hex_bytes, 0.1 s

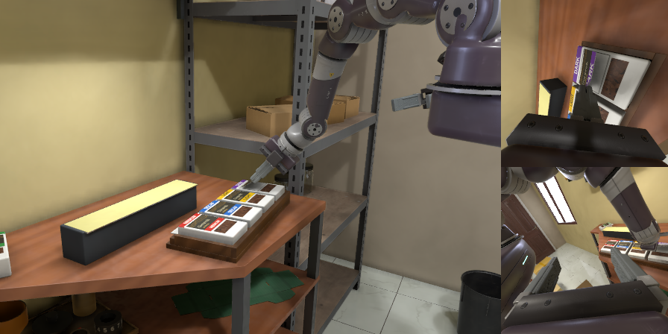R 370 111 947, -90 14 -42, -38 21 90, 94. L 27 347 1111, -61 75 26, 70 66 -27, 0. Camera 439, 1 28 96, 100 -3 0

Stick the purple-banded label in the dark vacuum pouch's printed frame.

80180080880080080000080081F8157D68037F3FF5
